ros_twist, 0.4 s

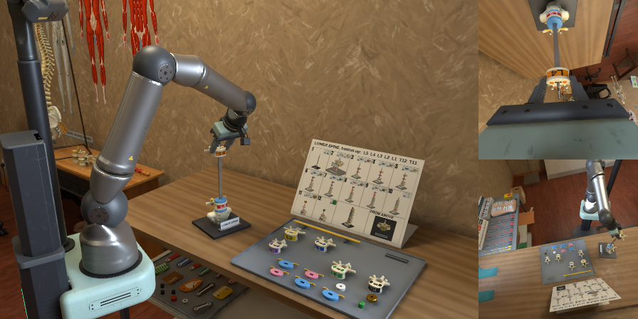R 485 189 299, -5 61 -79, -100 -7 0, 46. Base. Camera -198 -1058 754, 49 81 -33, 85 -52 -1

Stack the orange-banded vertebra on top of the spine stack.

twist: {linear: {x: 0.001, y: -0.001, z: -0.198}, angular: {x: 0.00, y: 0.00, z: 0.00}}
gripper: {position: 0.040}
cmd_vel: {linear: {x: 0.000, y: 0.000}, angular: {z: 0.000}}
